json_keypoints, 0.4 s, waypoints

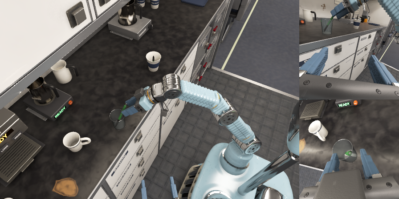R 598 113 1032, 68 38 -63, 33 -92 -21, 52. L 352 301 963, 60 -80 -7, -80 -60 -4, 94. Camera 269 496 1760, 30 -51 -80, -87 -50 -1
{"right": {"points": [516.8, 67.5, 1106.8, 586.6, 146.4, 1039.1, 610.0, 80.4, 1024.2]}, "left": {"points": [280.3, 396.7, 971.8, 306.6, 266.8, 961.4, 397.8, 335.1, 965.6]}}

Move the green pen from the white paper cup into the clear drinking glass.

{"right": {"points": [469.8, 8.0, 1111.1, 537.9, 77.8, 1032.4, 561.0, 10.4, 1025.3]}, "left": {"points": [279.9, 396.3, 972.1, 306.2, 266.6, 961.5, 397.4, 334.8, 965.9]}}
